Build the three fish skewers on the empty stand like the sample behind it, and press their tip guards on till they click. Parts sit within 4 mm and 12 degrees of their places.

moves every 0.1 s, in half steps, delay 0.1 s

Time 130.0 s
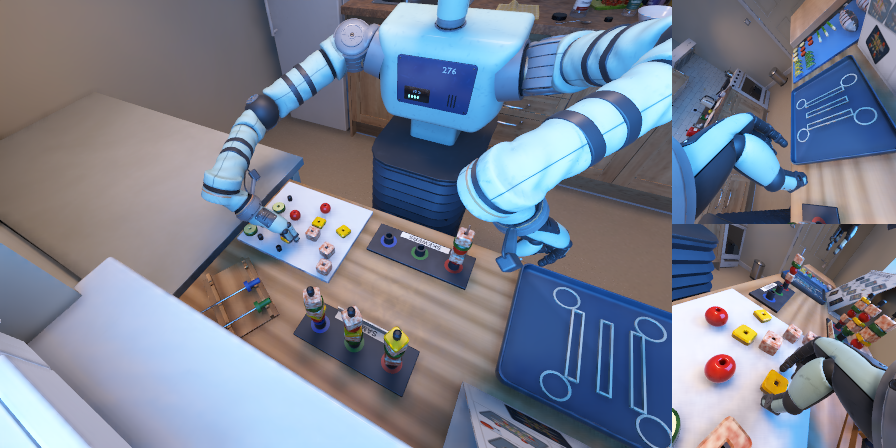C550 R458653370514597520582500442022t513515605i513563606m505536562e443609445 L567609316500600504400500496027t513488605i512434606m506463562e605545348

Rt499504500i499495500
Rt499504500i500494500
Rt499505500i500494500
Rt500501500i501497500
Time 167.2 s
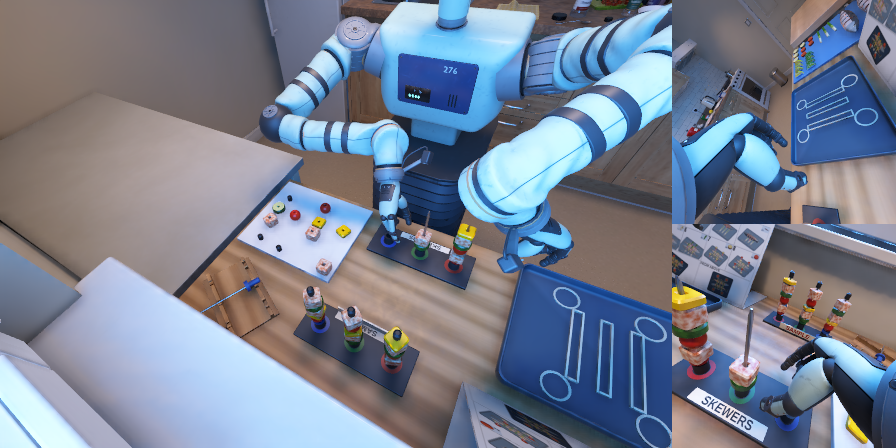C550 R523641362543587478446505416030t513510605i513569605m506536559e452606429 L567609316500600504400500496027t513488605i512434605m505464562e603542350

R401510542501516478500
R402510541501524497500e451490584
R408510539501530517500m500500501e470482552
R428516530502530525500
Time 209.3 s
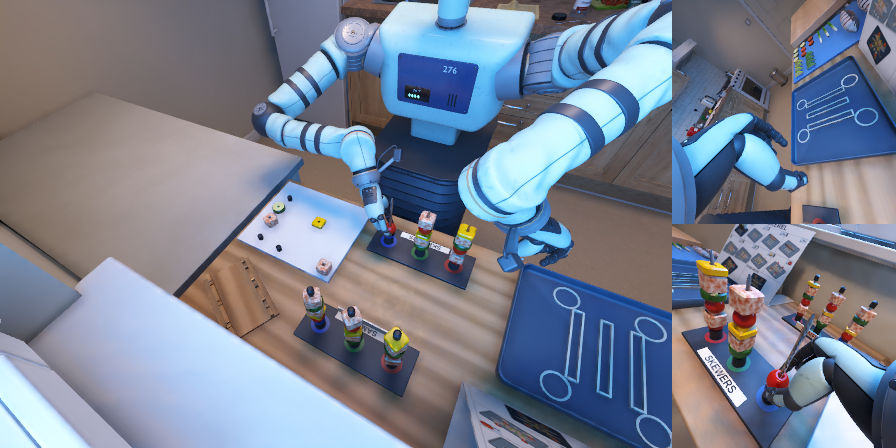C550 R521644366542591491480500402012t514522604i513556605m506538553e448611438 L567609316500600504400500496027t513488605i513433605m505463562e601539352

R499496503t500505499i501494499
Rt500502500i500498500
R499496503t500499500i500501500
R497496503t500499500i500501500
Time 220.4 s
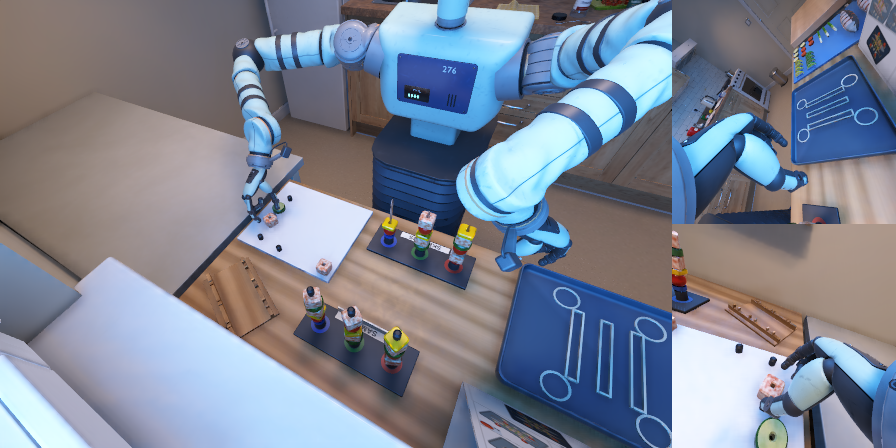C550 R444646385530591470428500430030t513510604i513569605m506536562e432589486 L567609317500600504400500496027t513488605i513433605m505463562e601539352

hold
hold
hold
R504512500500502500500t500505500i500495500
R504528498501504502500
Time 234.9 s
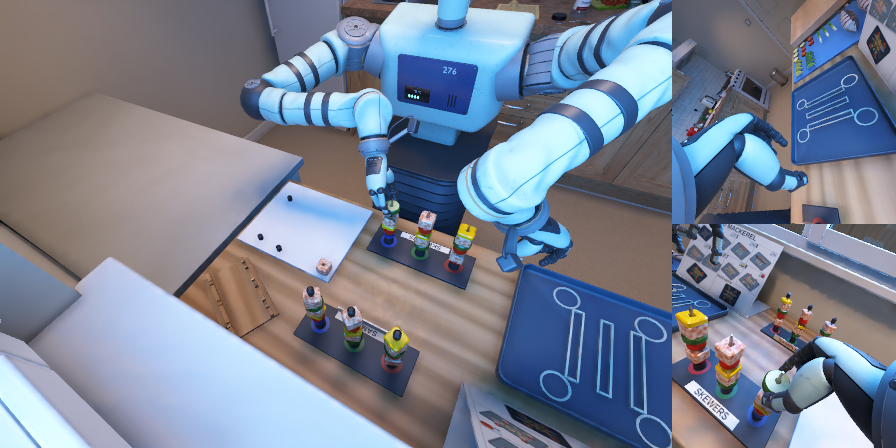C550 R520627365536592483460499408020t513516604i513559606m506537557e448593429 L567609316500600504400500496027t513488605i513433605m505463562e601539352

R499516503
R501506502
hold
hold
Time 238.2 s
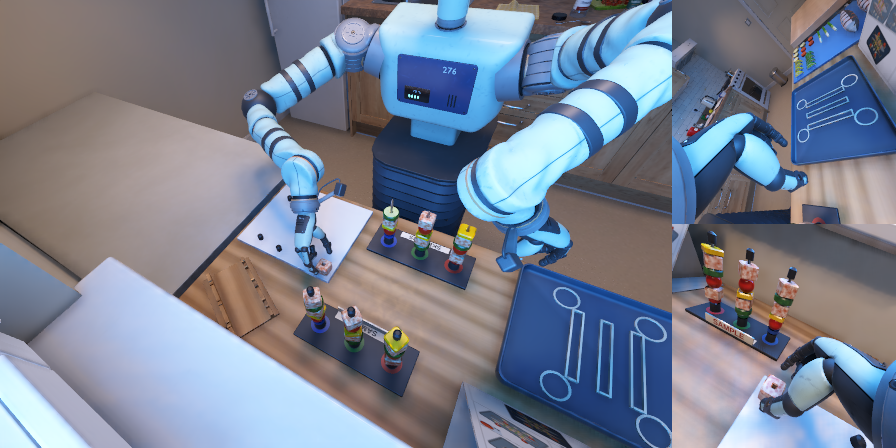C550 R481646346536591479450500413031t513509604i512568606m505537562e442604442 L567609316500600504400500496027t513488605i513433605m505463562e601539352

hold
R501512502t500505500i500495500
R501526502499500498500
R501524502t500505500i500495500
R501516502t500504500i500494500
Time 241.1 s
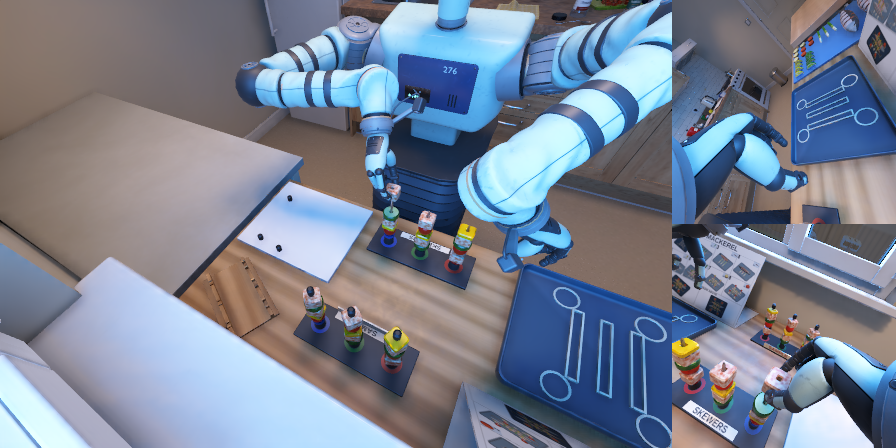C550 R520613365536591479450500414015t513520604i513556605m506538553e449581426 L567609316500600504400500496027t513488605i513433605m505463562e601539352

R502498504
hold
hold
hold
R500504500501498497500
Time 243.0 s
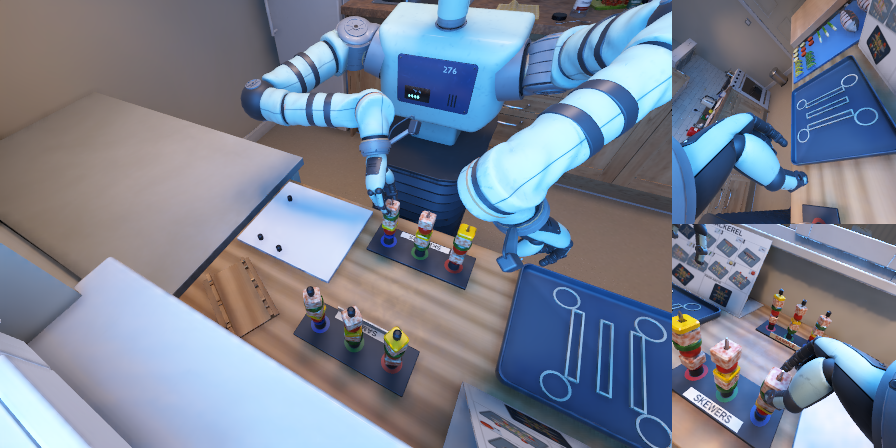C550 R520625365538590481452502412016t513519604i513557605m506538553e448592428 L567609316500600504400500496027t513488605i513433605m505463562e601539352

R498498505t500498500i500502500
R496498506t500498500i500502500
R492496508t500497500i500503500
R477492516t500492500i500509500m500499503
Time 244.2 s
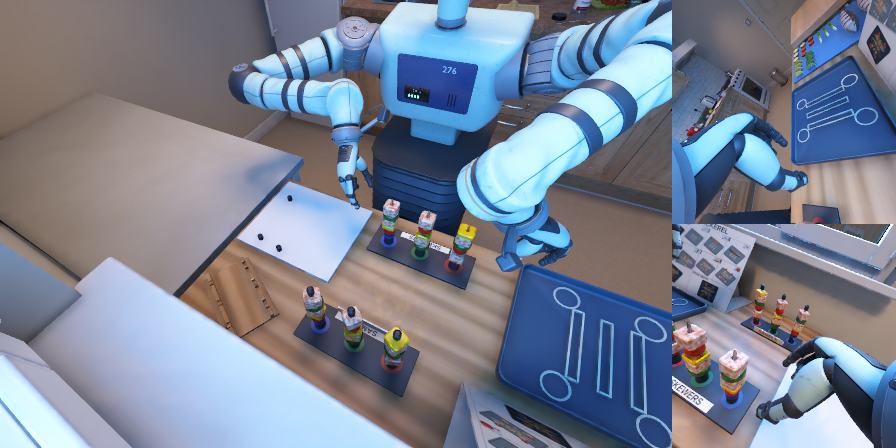C550 R506623373538590481452501412040t513503604i512575605m506537562e438589444 L567609316500600504400500496027t513488605i513433605m505463562e601539352

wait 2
Rt500498500i501502500m499500503
R501498502t500494500i502507500m499504519
Rt500490500i504511500m498524537
Rt500489499i504511499m498544537
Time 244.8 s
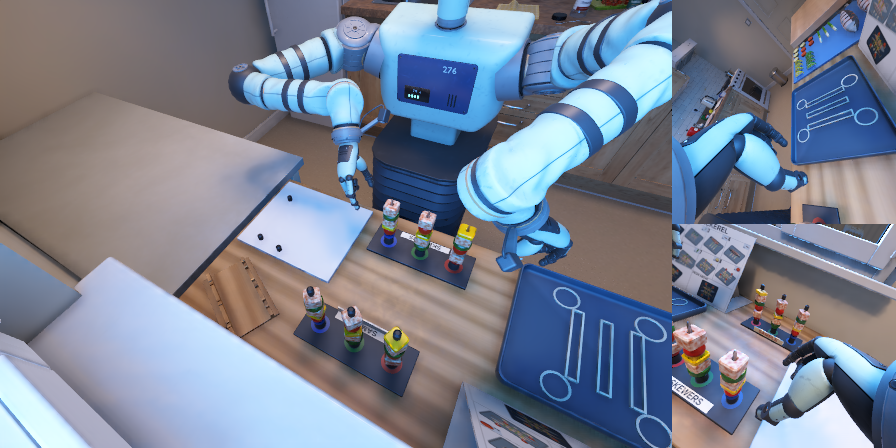C550 R506623373538590481452502412044t513501604i513578605m505536569e438589444 L567609316500600504400500496027t513488605i513433605m505463562e601539352

Ri503506499m497544522
Rm501531506
Rm501515500
hold
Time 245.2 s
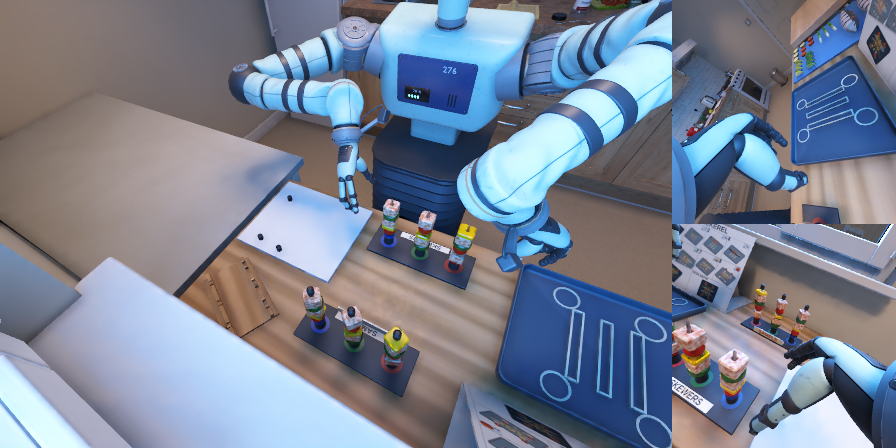C550 R506623373538590481452502412081t513490603i517589604m502583606e438589444 L567609316500600504400500496027t513488605i513433605m505463562e601539352

R498498501t500502501i500498501m500497500
R480504498502496504500t500508501i500492501m500490500
R458512494504494509500t500511501i500489501m500489500
R434522487510488513500t500511501i500488500m500489500
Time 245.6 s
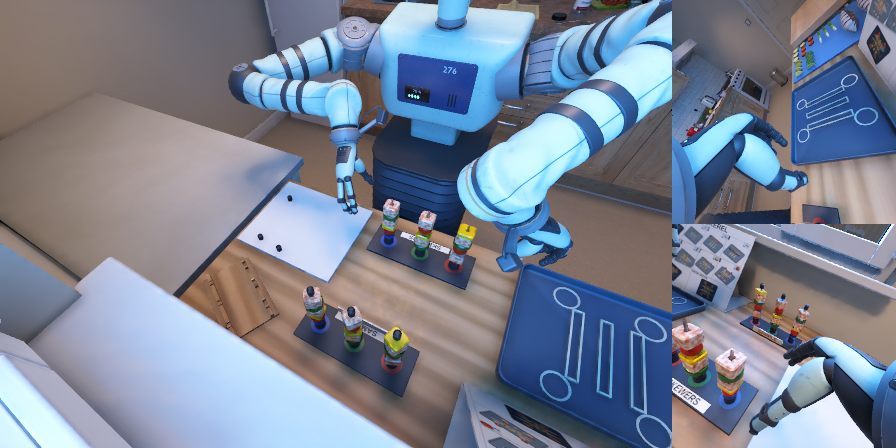C550 R503624373537591482454501411076t512494604i517583606m503582606e437589447 L567609316500600504400500496027t513488605i513433605m505463562e601539352

R416530481517482515500t500509501i500489500m500488500
R406532479521480513500t500505499i500489500m500488500
R405532480523482514500t500503498i500489500m500488500
R407532481516484517500t500506499i500489500m500489500
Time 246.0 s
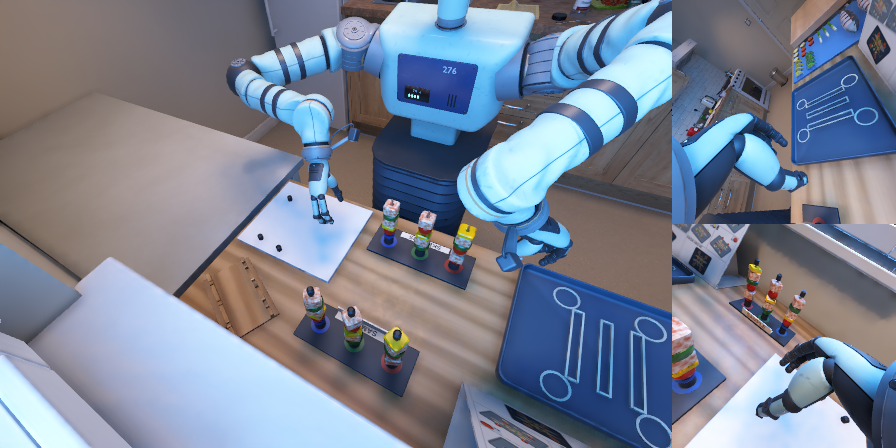C550 R486630369530595497464508407052t513505606i517570606m503569606e435589451 L567609316500600504400500496027t513488605i513433605m505463562e601539352

R410532482507484521500t500509500i500495500m500494500
R412532483498486525500t500511500i500494500m500496500
R416532486489488526500t500511500
R433534489489490524500t500502499i500495499m500497499
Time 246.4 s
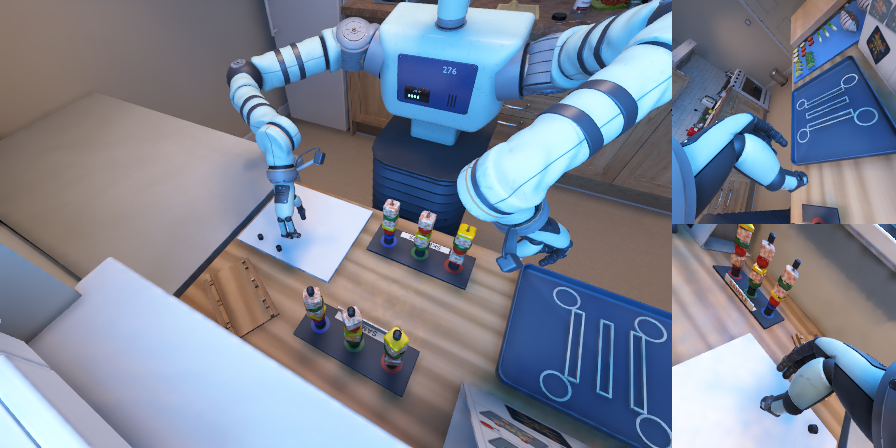C550 R463639364513599505474508404031t513515605i517559606m503559606e435592454 L567609316500600504400500496027t513488605i513433605m505463562e601539352

R454534493491492521500t500501500i500499500m500499500
R477526497495494513500t500501500
R494516500499496507500t500506499i500498499m500499499
R501506502t500502500i501500500m500501500
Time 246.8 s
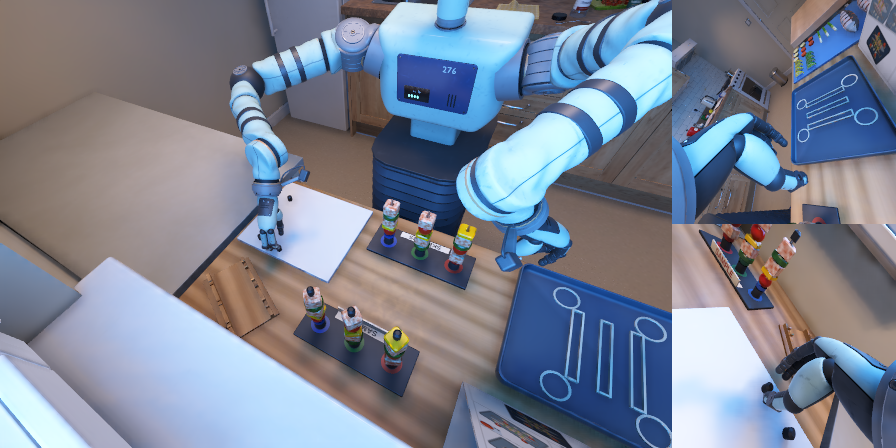C550 R454646362501600500479501402027t513518605i517557605m503557605e435595456 L567609317500600504400500496027t513488605i513433605m505463562e601539352

R503500501t500502500i500501500m500501500
hold
R503496501i500501500
hold
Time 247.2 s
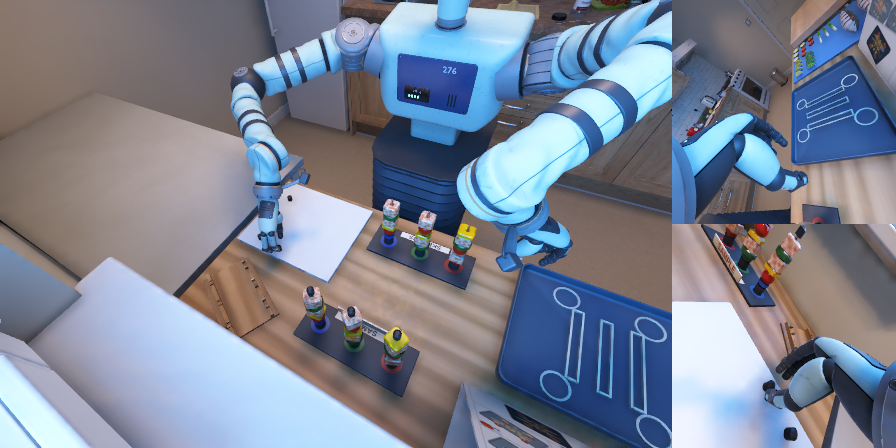C550 R453647362500600500480500402024t513521604i518558605m503558605e435596456 L567609316500600504400500496027t513488605i513433605m505463562e601539352

hold
R502512499498500501500t500502500i500498500m500497500
R502524499t500505500i500492500m500495500
R500522500i500495500m500495500
R501516502t500504500i500495500m500495500
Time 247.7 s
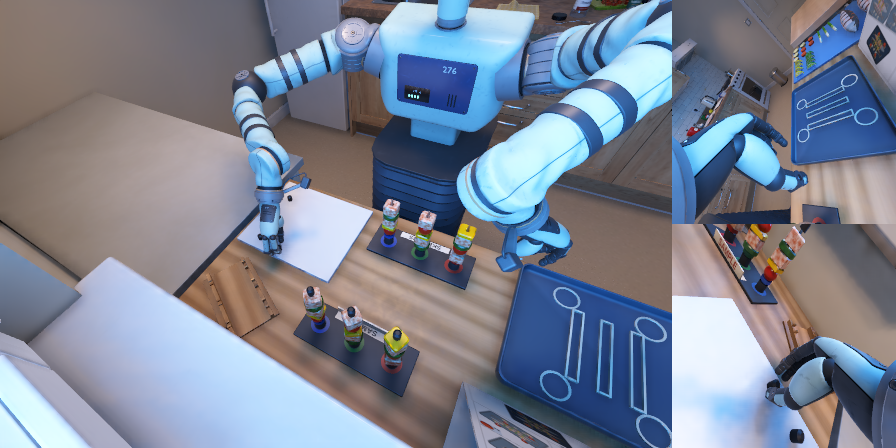C550 R453651362500600500480500402016t513525604i518552605m503554605e436598455 L567609316500600504400500496027t513488605i513433605m505463562e601539352

Rt500504500i500496500m500495500
Rt500504500m500496500
Rt500501500i500499500m500499500
Rt500504499i500497499m500498499
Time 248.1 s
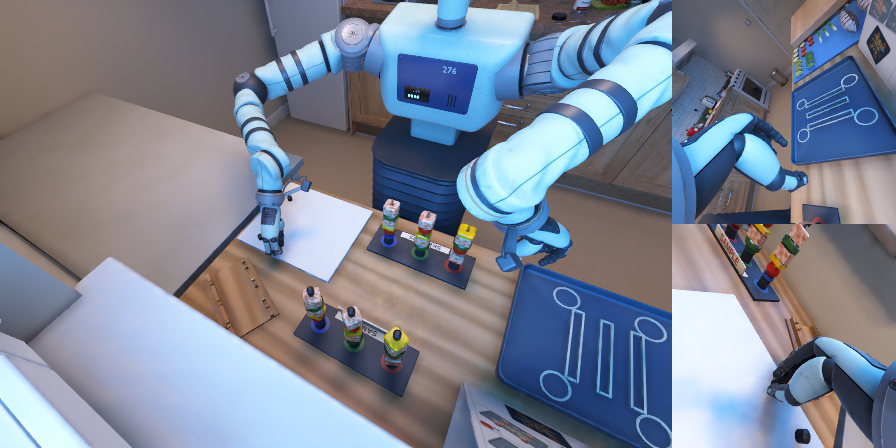C550 R453653362500600500480500402009t513528605i518549605m503549605e436599455 L567609316500600504400500496027t513488605i513433605m505463562e601539352

Rt500508498i500495498m500497499
Rt500507498
Rt500507498i500495499m500497499
R503494501m500496498
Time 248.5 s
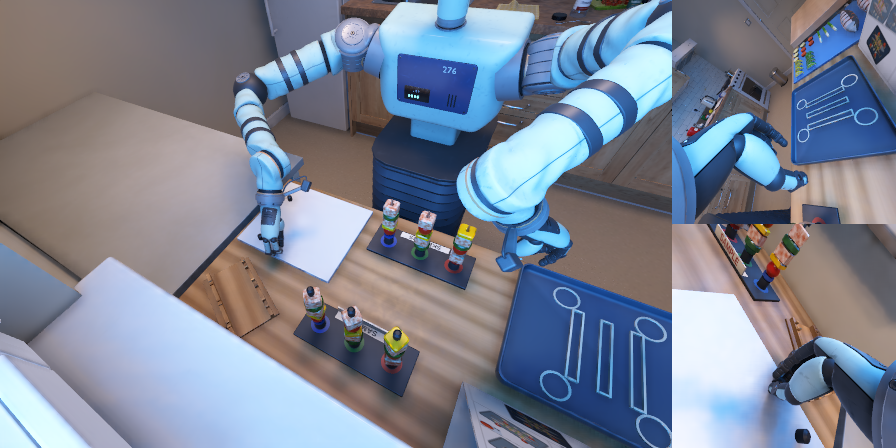C550 R453653362500600500480500402005t513530604i518547605m503549605e436599455 L567609316500600504400500496027t513488605i513433605m505463562e601539352

R503476501
R509456501m501495498
R529450496498500501500
R552454493496500500500
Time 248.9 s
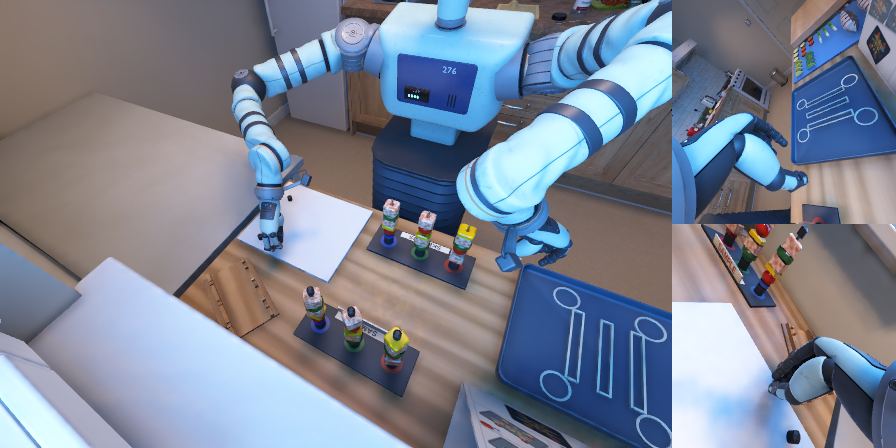C550 R455647362500600499479499402004t513530604i518546605m503549605e435597455 L567609316500600504400500496027t513488605i513433605m505463562e601539352

R576456490494500500500
R590460486492500501500
R598460485490500502500
R600458486488500503500
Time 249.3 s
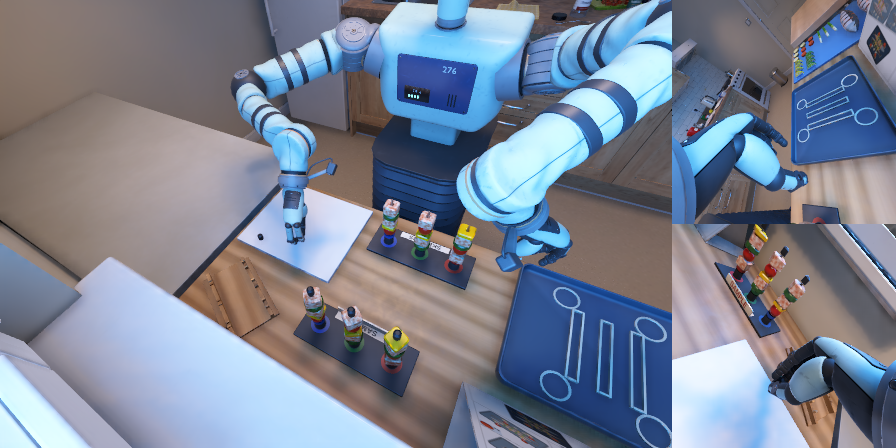C550 R474637358499600493479493402004t513530604i518546605m504549605e438595447 L567609316500600504400500496027t513488605i513433605m505463562e601539352

R600460486490500502500
R600460486492500501500
R599460487494500500500
R599460487496498502500e546478429
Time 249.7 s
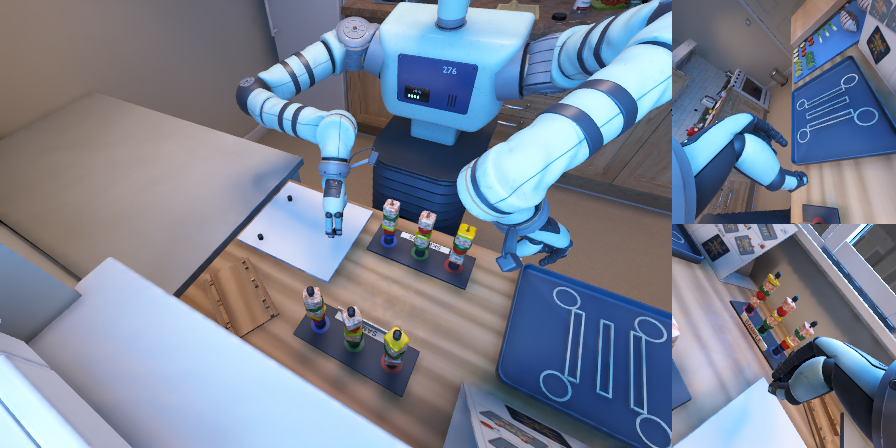C550 R494630355497599487479486403004t513530604i518546605m504549605e443594436 L567609316500600504400500496027t513488605i513433605m505463562e601539352

R600458484e554470427
R600460484502500499500
R599460487506500498500
R598460485509500496500
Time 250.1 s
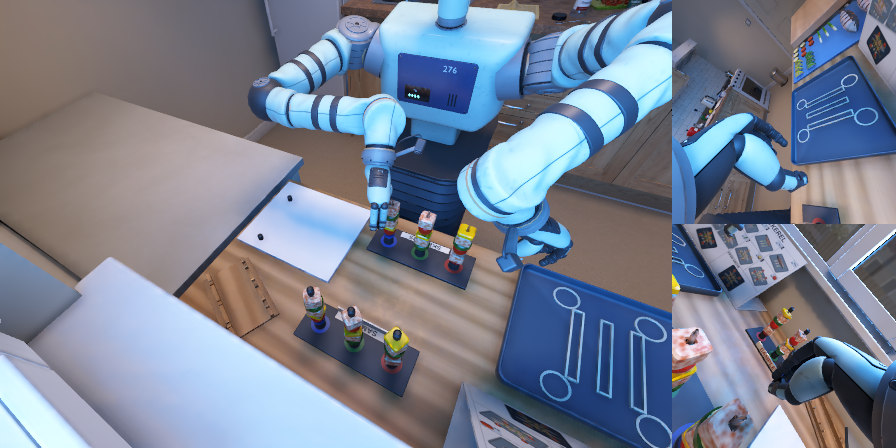C550 R516621352497599487480487403004t513530604i518546605m504549605e455588420 L567609316500600504400500496027t513488605i513433605m505463562e601539352

R598458485510500498500
R598460485510500498500
R600470484509498496500
R598484485509498496500
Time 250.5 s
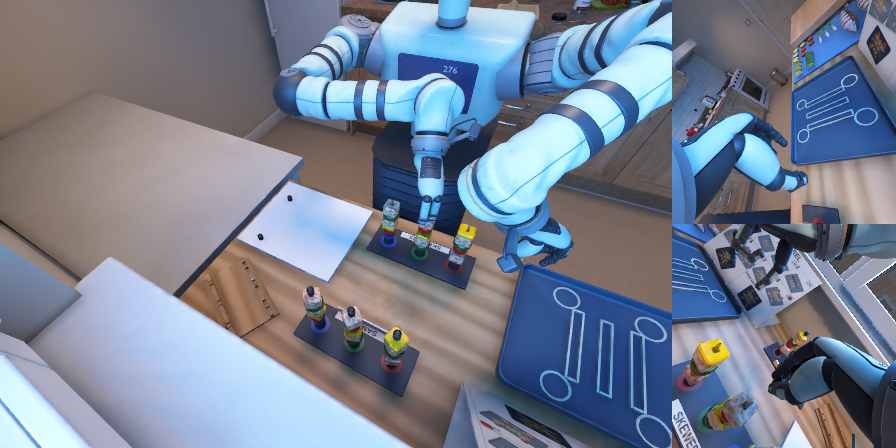C550 R541613347499600496480496402004t513530604i518546605m504549605e479577405 L567609316500600504400500496027t513488605i513433605m505463562e601539352

R584498488506500498500
R564508492504500498500
R540508496
R519504499
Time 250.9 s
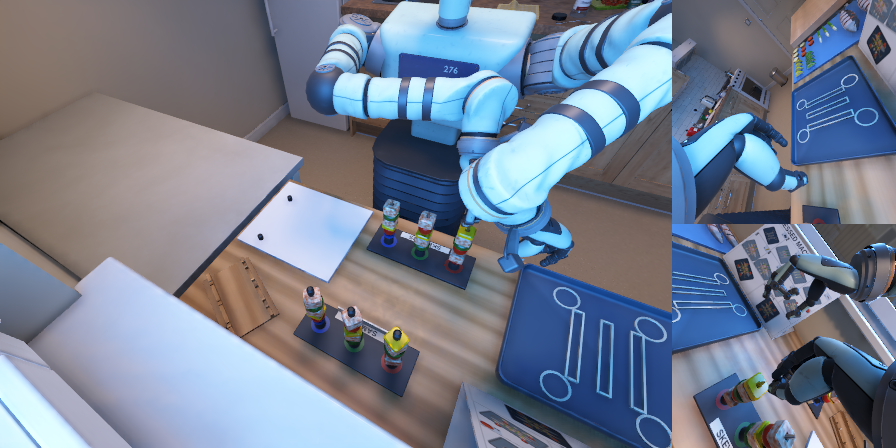C550 R556614345500600501480501402004t513530604i518546605m504549605e493575401 L567609316500600504400500496027t513488605i513433605m505463562e601539352

R507500501
hold
hold
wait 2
R497498503
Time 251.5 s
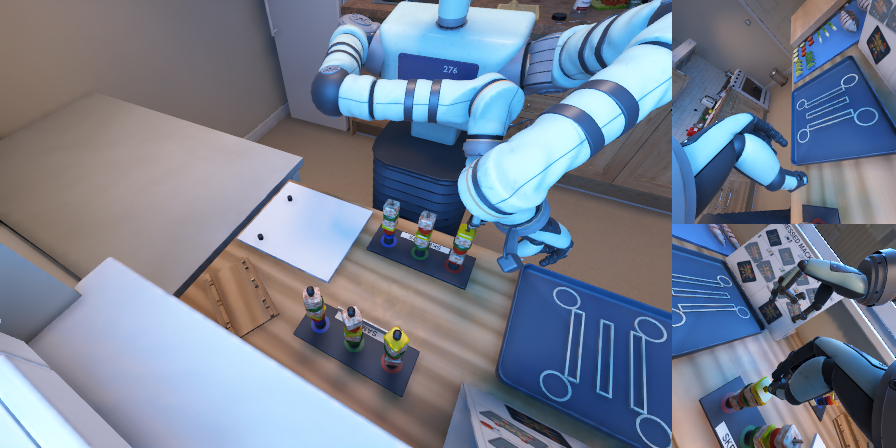C550 R557615345500600500480500402004t513530604i518546605m504549605e494576400 L567609316500600504400500496027t513488605i513433605m505463562e601539352

R495498504
hold
hold
hold
R500504504496500502500
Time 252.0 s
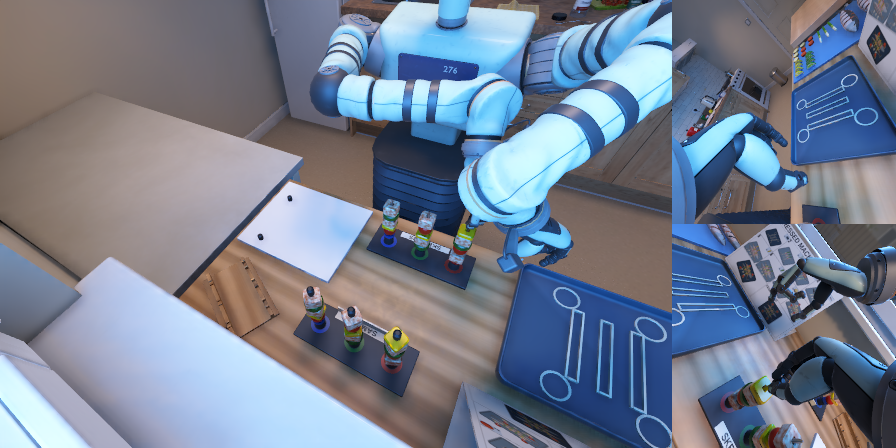C550 R556615345500600500480500402004t513530604i518546605m504549605e493576401 L567609316500600504400500496027t513488605i513433605m505463562e601539352

R500510506492500501500t501507498
R500512504494500500500
R497510503
R499508503
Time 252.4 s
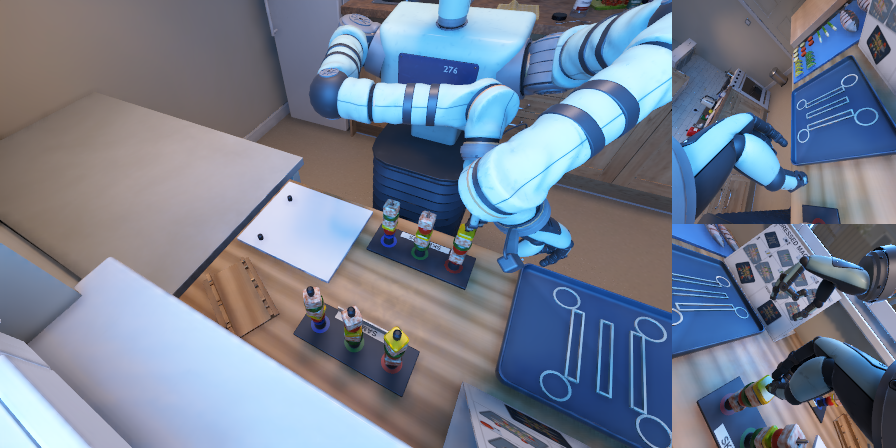C550 R556617345499600497480496402004t514530604i518546605m504548605e493578401 L567609316500600504400500496027t513488605i513433605m505463562e601539352

R499504503
R500500504
hold
hold
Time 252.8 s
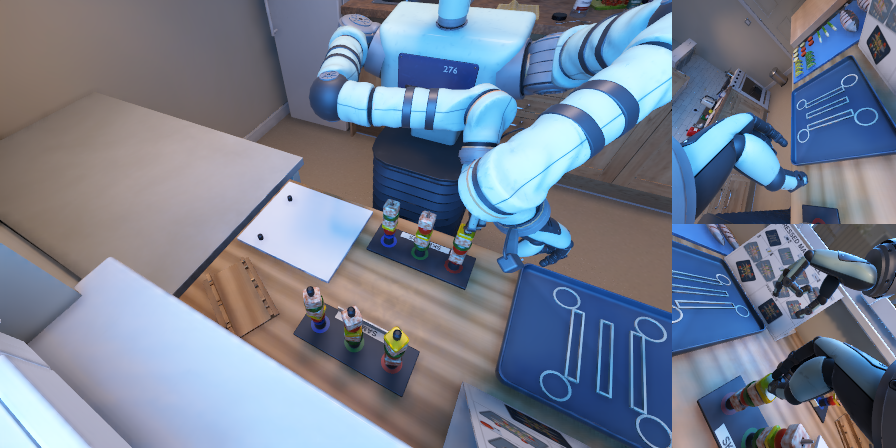C550 R556619345499600497480496402004t514530604i518546605m504548605e493578401 L567609316500600504400500496027t513488605i513433605m505463562e601539352

hold
Rt500503499i500499499m500498499
Rt500499500i500499500m500499500
Ri500501500m500501500
Rt500499500i500502500m500502500
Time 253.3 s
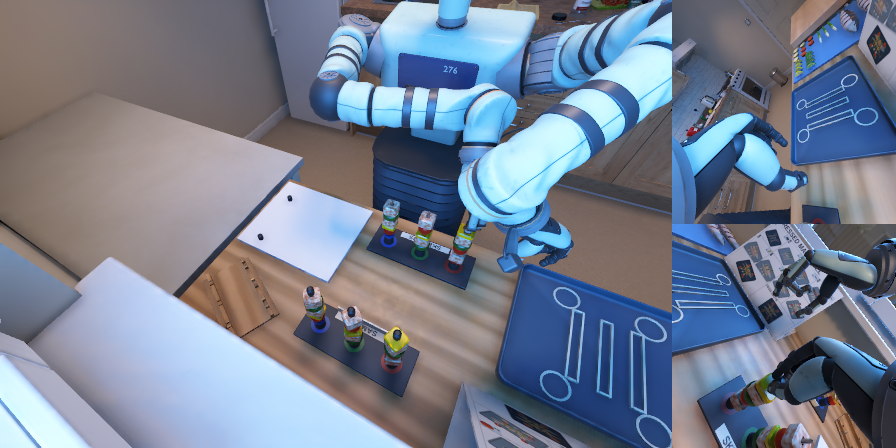C550 R556619345499600497480496402005t514529604i518546605m504548605e493578401 L567609316500600504400500496027t513488605i513433605m505463562e601539352

Rt500498500i500503500m500503500
Rt500497500i500503500m500503500
Rt500493500i500509500m500507500
Rt499494500
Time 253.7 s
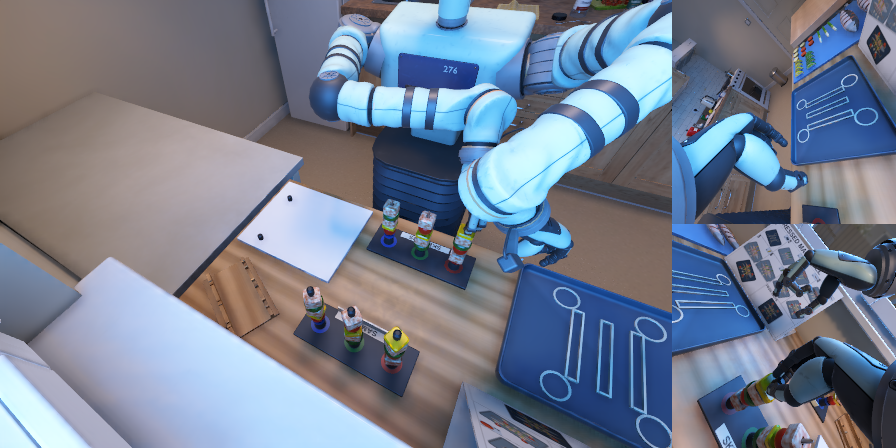C550 R556619345499600497480496402012t514526604i518549605m504552605e493578401 L567609316500600504400500496027t513488605i513433605m505463562e601539352

Rt499496500
Ri499503500
R499484503
R499460503
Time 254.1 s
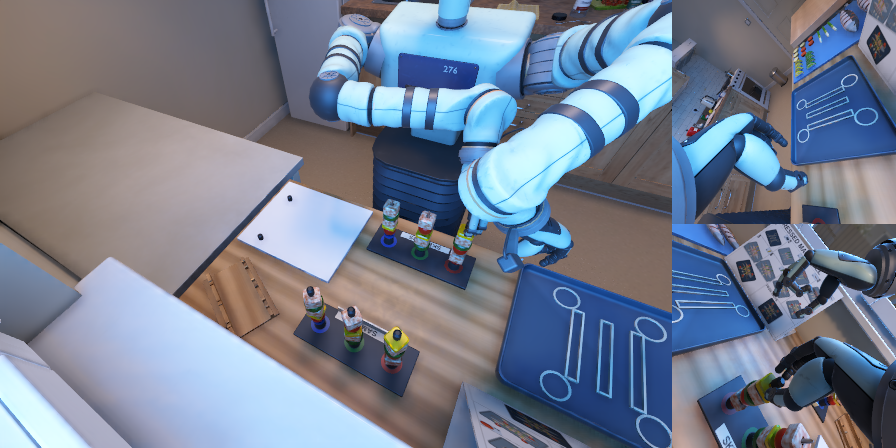C550 R556618345499600497480497402023t513521604i518557605m504557605e493578401 L567609316500600504400500496027t513488605i513433605m505463562e601539352

R484448513
R453450533503500501500
R423464548506500500500
R402486561510500498500e403500537
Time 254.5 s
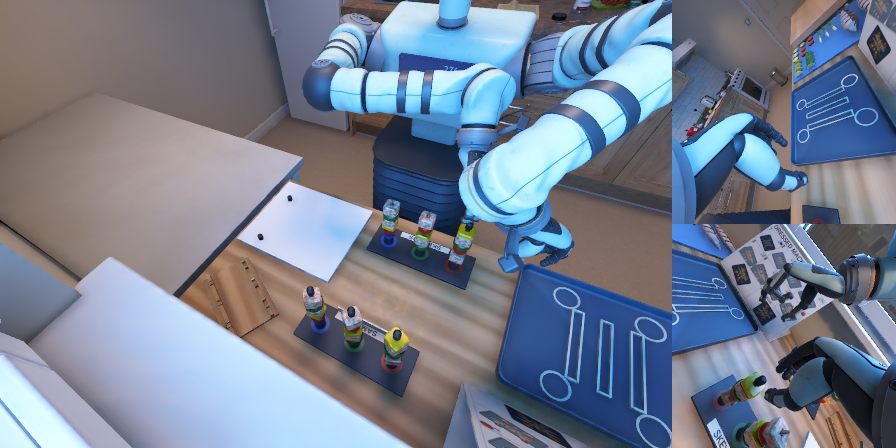C550 R552610348499600497480497402024t513521604i517557605m504557605e488572402 L567609316500600504400500496027t513488605i513433605m505463562e601539352

R394500567512500497500e397510548
R392502567512500497500e400512557
R392502567514500498500
R392504567514500498500
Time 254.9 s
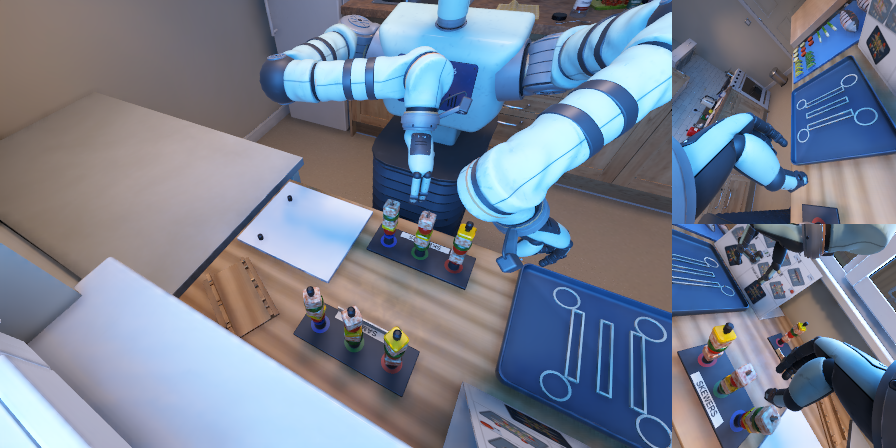C550 R526609363502600505480505402024t513521604i517558605m504557605e460573416 L567609316500600504400500496027t513488605i513433605m505463562e601539352

R394508567513502499500
R394518569e420530594
R396530568504500500500e430548601
R399542564
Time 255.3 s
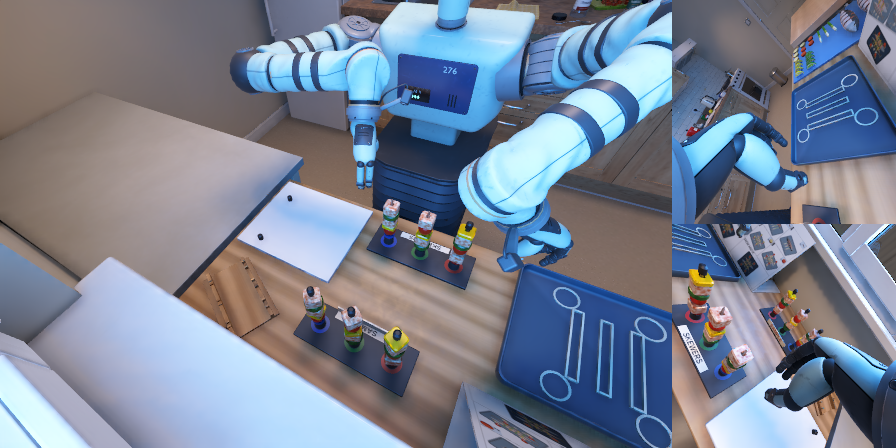C550 R506611375503599511479511403024t513521604i517558605m504557605e445576431 L567609316500600504400500496027t513488605i513433605m505463562e601539352

R403552563499500503500
R408560560494500502500
R410564560493500503500
R412564559493500503500
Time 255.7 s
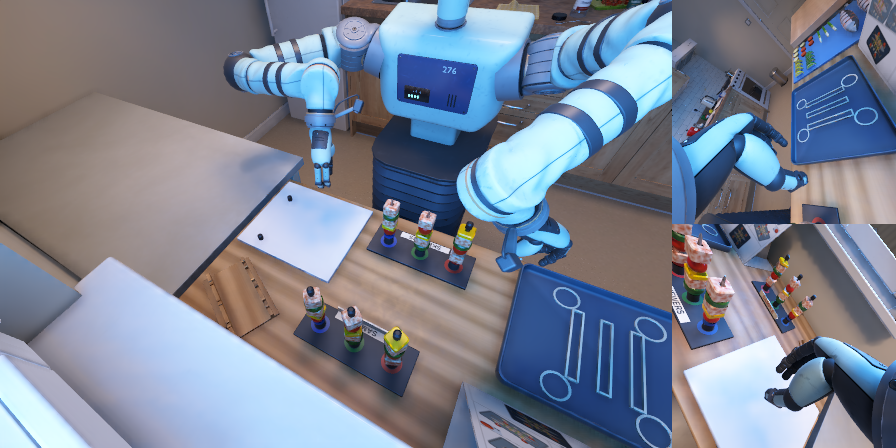C550 R484622388503600509480509403024t513521604i517558605m504557605e433587458 L567609316500600504400500496027t513488605i513433605m505463562e601539352

R413562556491500504500
R417560555491500504500
R431558547494500502500
R451552534496500502500
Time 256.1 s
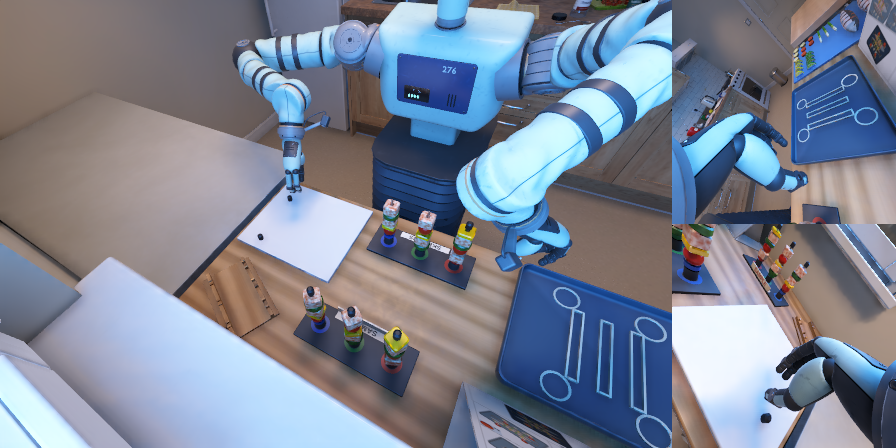C550 R464637400500600502480502402024t513521604i517558605m504557605e433589488 L567609317500600504400500496027t513488605i513433605m505463562e601539352

R472540521
R489526509
R499512503
R503502501
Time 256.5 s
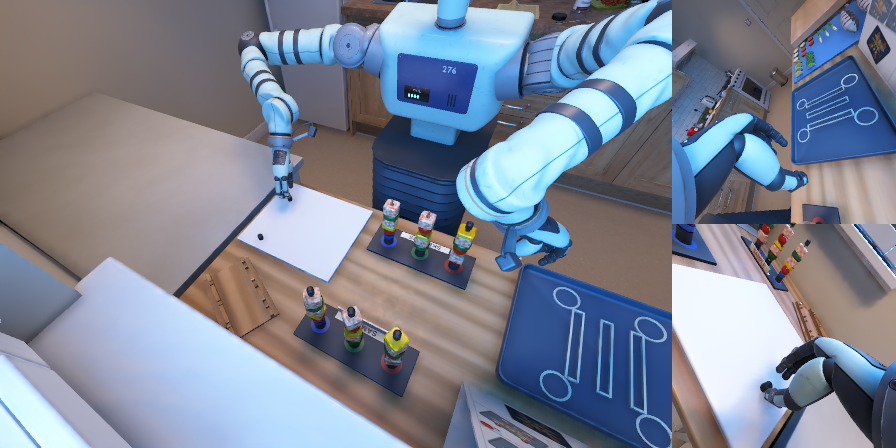C550 R456647405500600500480500402024t513521604i517558605m504557605e434589496 L567609317500600504400500496027t513488605i513433605m505463562e601539352

hold
hold
hold
R503498501
R504498500
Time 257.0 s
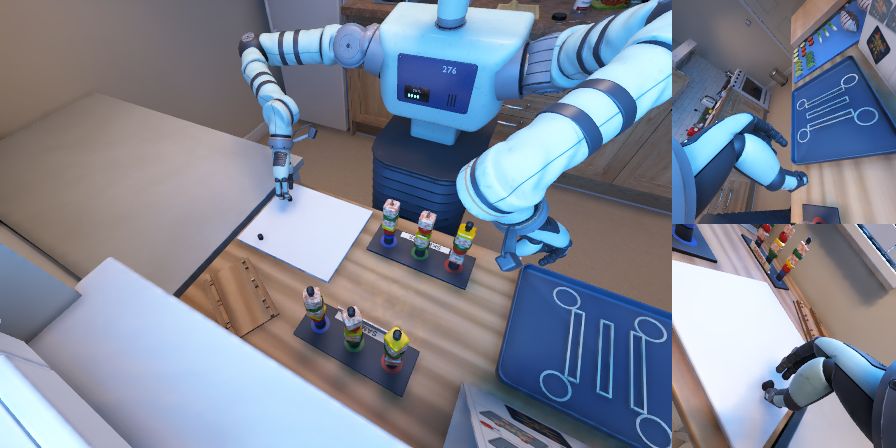C550 R456647405500600500480500402024t513521604i517558605m504557605e434589496 L567609317500600504400500496027t513488605i513433605m505463562e601539352

hold
R504496498
hold
hold
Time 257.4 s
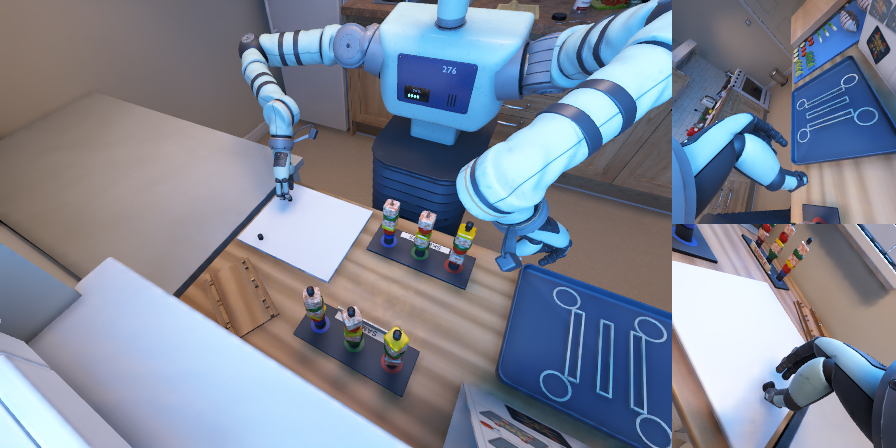C550 R457647405500600501480501402024t513521604i517558605m504557605e434590496 L567609317500600504400500496027t513488605i513433605m505463562e601539352

R503512501497502499500t500503500i500499500m500497500
R502526499t500505500i500493500m500495500
R500524500t500505500i500491500m500495500
R501514502t500504500i500496500m500495500
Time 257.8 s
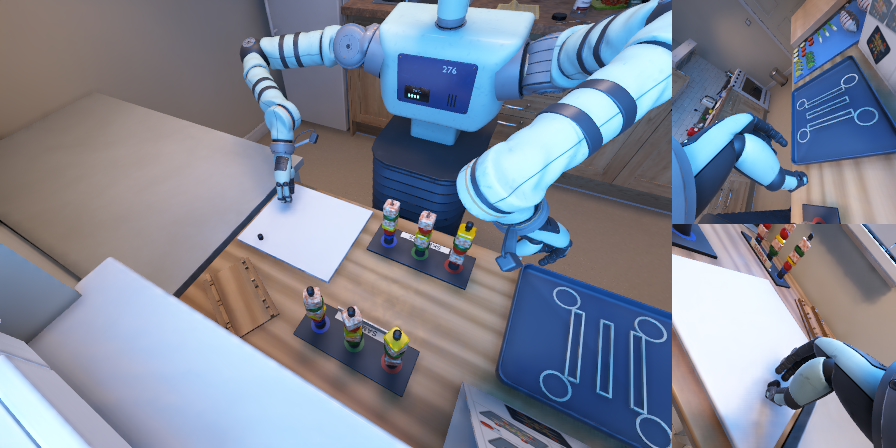C550 R456652405501600500479500402015t513525604i517552605m504553605e435593496 L567609317500600504400500496027t513488605i513433605m505463562e601539352

R503506501t499504500i500496500m500495500
Rt499504500
Rt500503499m500499499
Rt501507498i500496499m500498499
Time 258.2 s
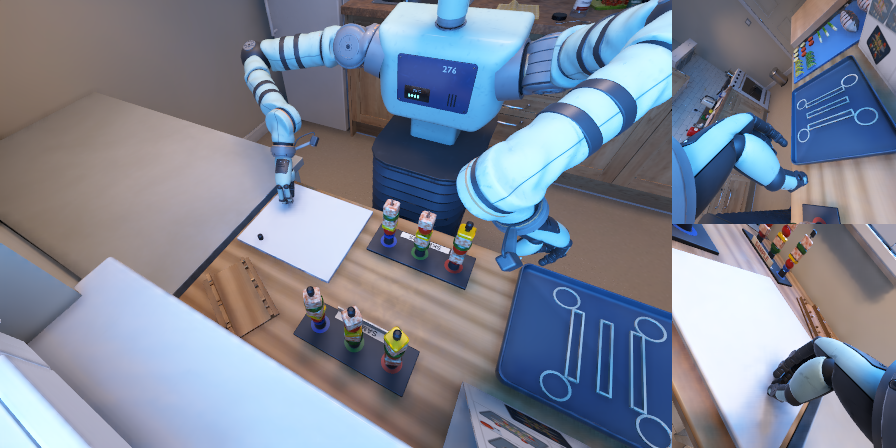C550 R457653405500600499479500402009t513528605i517549605m504549606e435594496 L567609317500600504400500496027t513488605i513433605m505463562e601539352

Rt501507497i500496498m500497498
Rt500507498i500496498
Rt500503499i500498499m500497499
R503492501i500499500
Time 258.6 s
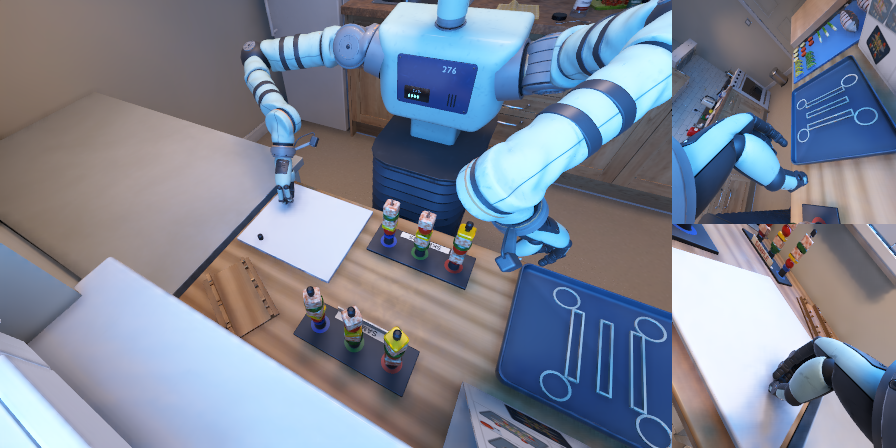C550 R456653404500600500479500402005t513530604i518546604m503549605e435594496 L567609316500600504400500496027t513488605i513433605m505463562e601539352

R503474501t499503499
R506458500
R523452488
R540452477504500500500
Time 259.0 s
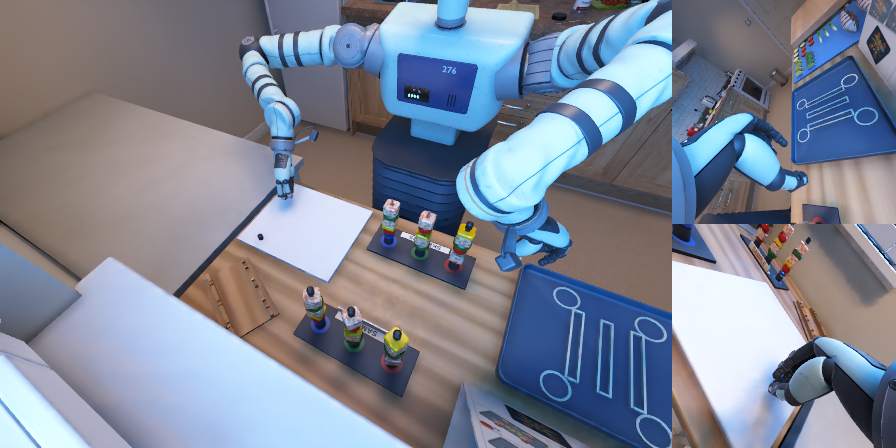C550 R457647404500600499479499402005t513530604i518547604m503549605e434591496 L567609317500600504400500496027t513488605i513433605m505463562e601539352

R559454464508500499500
R572454454508500499500
R581454451510498498500t499504499
R583454450512498497500t499505499i500498500m500496499
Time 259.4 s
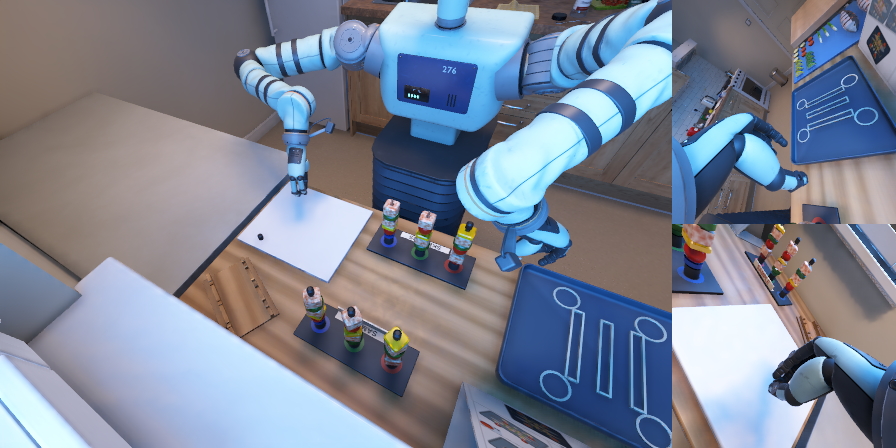C550 R471637396501600505479505402005t513530604i518547604m503549605e432594481 L567609317500600504400500496027t513488605i513433605m505463562e601539352

R581454451510500498500i500497499
R582452452508500499500t500506498
R582452452506500498500m501495498
R582454452504500498500
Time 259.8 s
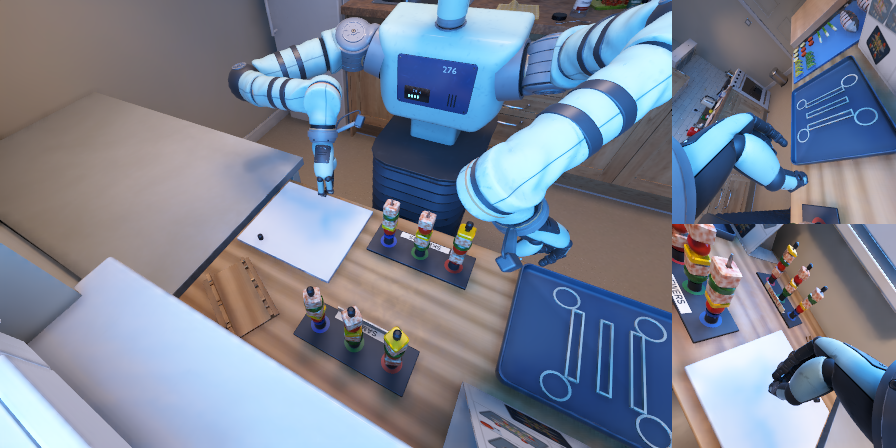C550 R491626384503599513479513403004t513531604i518545604m503549606e437590447 L567609316500600504400500496027t513488605i513433605m505463562e601539352

R580454453e546470403
R580452453497500499500e551470411
R581454455494500500500e553468421
R581454455490500502500e558468428
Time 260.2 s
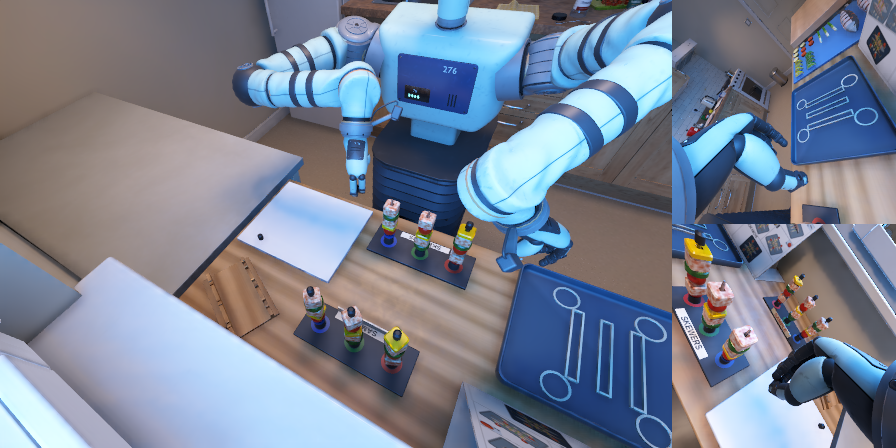C550 R507618374503599513479513403004t513530604i518545604m504549606e445584431 L567609316500600504400500496027t513488605i513433605m505463562e601539352

R581454455487500501500
R581460455487498501500
R583476454487498501500
R581494455487500501500e571504448
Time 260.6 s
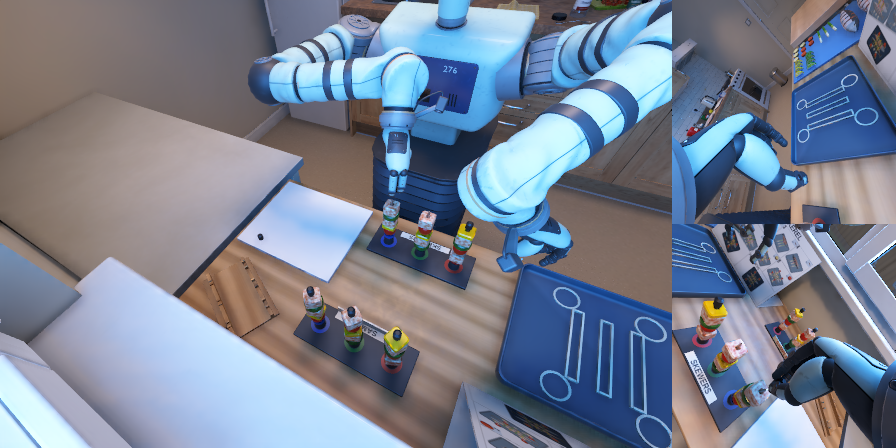C550 R528609362501600505480505402004t513530604i518545604m504549606e464574413 L567609316500600504400500496027t513488605i513433605m505463562e601539352

R564514462e559520460
R544526475494500500500e541528474
R525522487
R513512495t499504499i499499500
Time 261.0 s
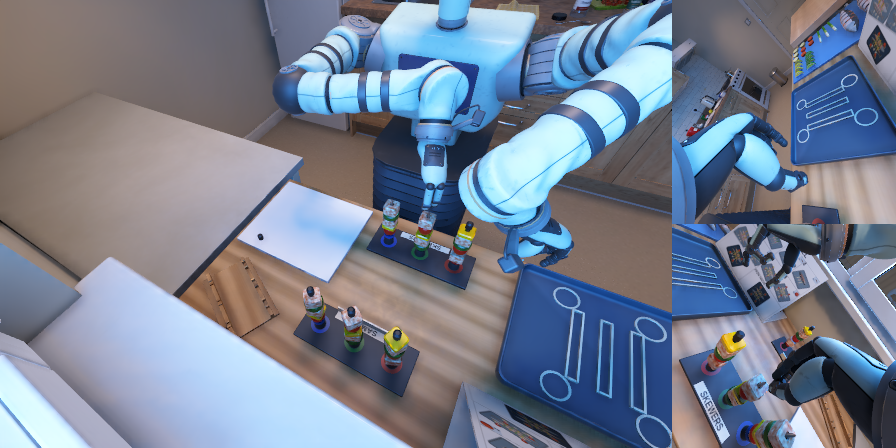C550 R538613356499600501479501402004t513530604i518545604m504549606e473577407 L567609316500600504400500496027t513488605i513433605m505463562e601539352

Rt499503500i499500501
hold
Rt499504499i500499500
Ri500500499m500497498
